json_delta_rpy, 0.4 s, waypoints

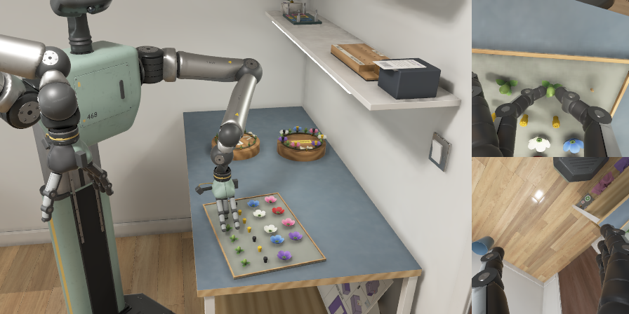R 420 -326 393, 0 0 -100, 0 100 0, 126, tips 0 -75 145, 23 74 147, 0 74 147, -23 74 147. L 374 251 30, 0 0 -100, -80 60 0, 10, tips 0 15 146, 23 -98 133, 0 -13 148, -23 -100 132. Base. Camera 1249 -820 944, -54 71 -45, 80 60 -1

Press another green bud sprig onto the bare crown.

{"right": {"position": {"x": 0.2, "y": -0.1, "z": -0.1}, "rotation": {"roll": 0.0, "pitch": -0.1, "yaw": 0.0}}, "left": {"position": {"x": 0.1, "y": -0.5, "z": 3.9}, "grip": 0.00, "thumb": {"thumb_x": 0.0, "thumb_y": -6.2, "thumb_z": -2.8}, "index": {"index_x": 0.0, "index_y": 6.2, "index_z": 4.8}, "middle": {"middle_x": 0.0, "middle_y": 11.1, "middle_z": -4.8}, "ring": {"ring_x": 0.0, "ring_y": 9.0, "ring_z": 6.2}}}
